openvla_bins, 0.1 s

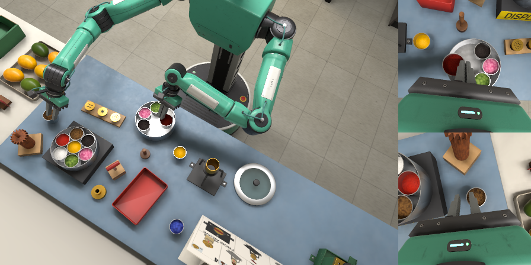R -630 -75 1184, -41 69 60, -82 -57 10, 22. L -162 -73 1190, -34 73 59, -80 -55 22, 3. Base. Camera 1194, 9 -38 -92

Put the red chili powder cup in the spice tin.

128 128 128 128 128 128 51 127 131 136 129 127 127 0 128 128 128
